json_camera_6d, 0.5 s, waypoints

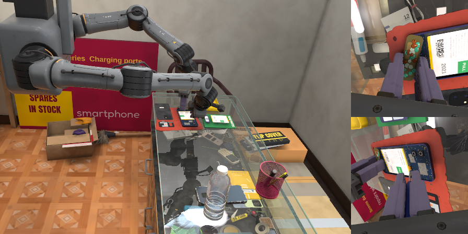R 81 -13 1415, -19 33 93, 0 94 -33, 9. L 39 -52 1587, -9 86 50, -19 48 -86, 20. Base. Camera 1723, 9 -86 -50
{"right": {"position": [0.081, -0.013, 1.415], "rotation": [0.982, 0.065, 0.175, -0.003, 0.943, -0.334], "gripper": 0.009}, "left": {"position": [0.039, -0.052, 1.587], "rotation": [0.977, 0.173, -0.123, -0.192, 0.475, -0.859], "gripper": 0.020}, "base": [0.000, 0.000, 0.000]}

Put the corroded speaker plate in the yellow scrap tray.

{"right": {"position": [0.081, -0.013, 1.415], "rotation": [0.982, 0.065, 0.175, -0.003, 0.943, -0.334], "gripper": 0.000}, "left": {"position": [0.039, -0.058, 1.584], "rotation": [0.978, 0.175, -0.110, -0.183, 0.480, -0.858], "gripper": 0.020}, "base": [0.000, 0.000, 0.000]}
